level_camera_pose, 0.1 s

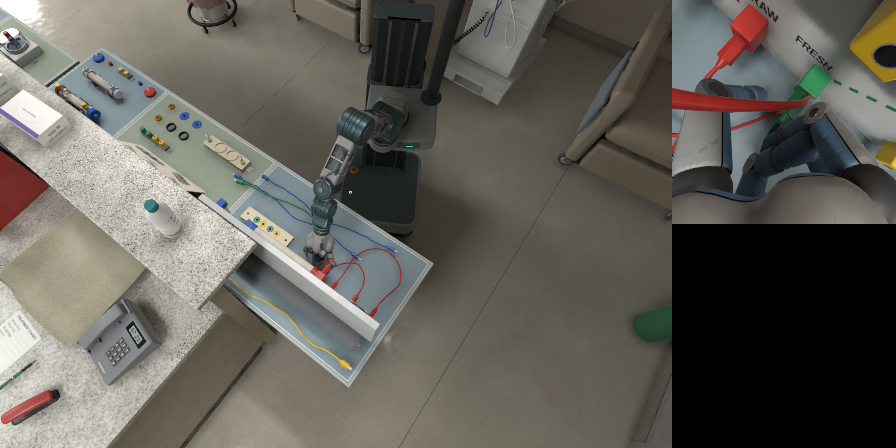R -109 1403 465, -14 84 -52, -78 24 58, 46, tips 0 -39 158, -17 0 125, 0 26 157, 23 0 95. Base. Camera 2247, -3 91 41, 100 3 0
R473851366486584448422524558046t500500500i500500500m500500500r500500500 B500500500

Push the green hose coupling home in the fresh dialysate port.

R473851367486584448422524558045t500500499i496500496r501500503
